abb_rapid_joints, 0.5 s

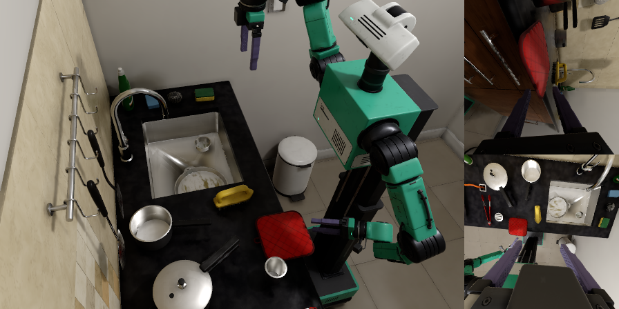R joints 165 22 -121 78 154 -111 49, 370 -123 1477, 0 0 -100, 0 -100 0, 80. L joints -18 49 -82 76 -119 -70 61, 138 109 872, 82 -49 -29, 25 -15 96, 45. Torso joints 930. Camera 642 665 2015, -19 -63 -75, -97 25 3
T_ROB_R: MoveAbsJ [164.6,22.4,-120.7,78.3,153.7,-111.0,48.7], vmax, fine, tool0;
T_ROB_R: g_MoveTo 80.0;
T_ROB_L: MoveAbsJ [-17.9,48.9,-82.4,75.5,-119.1,-69.8,60.6], vmax, fine, tool0;
T_ROB_L: g_MoveTo 45.0;
Set_torso [930.4];

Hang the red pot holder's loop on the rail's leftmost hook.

T_ROB_R: MoveAbsJ [164.6,22.4,-120.7,78.4,153.7,-110.9,48.7], vmax, fine, tool0;
T_ROB_L: MoveAbsJ [-10.3,30.6,-80.7,43.7,-128.5,-84.4,77.0], vmax, fine, tool0;
